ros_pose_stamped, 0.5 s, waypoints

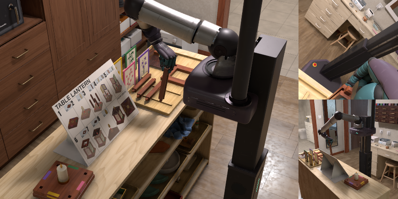R 392 -210 1069, 0 14 -99, -100 1 0, 8, tips 16 29 125, 16 61 126, 6 44 68, -10 41 60, -22 40 55. Base. Camera -353 1294 2148, 39 -70 -60, -87 -49 0
pose: {position: {x: 0.3917, y: -0.2100, z: 1.0690}, orientation: {x: -0.703, y: 0.708, z: 0.049, w: 0.048}}
gripper: {position: 0.0078}
thumb: {thumb_x: 0.0159, thumb_y: 0.0295, thumb_z: 0.1246}
index: {index_x: 0.0159, index_y: 0.0610, index_z: 0.1260}
middle: {middle_x: 0.0063, middle_y: 0.0436, middle_z: 0.0682}
ring: {ring_x: -0.0101, ring_y: 0.0414, ring_z: 0.0602}
little: {little_x: -0.0217, little_y: 0.0403, little_z: 0.0547}
base: {forward: 0.0000, left: 0.0000, turn_left: 0.000}

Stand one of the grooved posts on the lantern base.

pose: {position: {x: 0.4222, y: -0.1100, z: 1.1453}, orientation: {x: -0.630, y: 0.775, z: 0.046, w: 0.036}}
gripper: {position: 0.0000}
thumb: {thumb_x: 0.0169, thumb_y: 0.0452, thumb_z: 0.1195}
index: {index_x: 0.0177, index_y: 0.0456, index_z: 0.1202}
middle: {middle_x: 0.0064, middle_y: 0.0447, middle_z: 0.0638}
ring: {ring_x: -0.0099, ring_y: 0.0430, ring_z: 0.0560}
little: {little_x: -0.0213, little_y: 0.0418, little_z: 0.0518}
base: {forward: -0.0002, left: 0.0000, turn_left: 0.000}
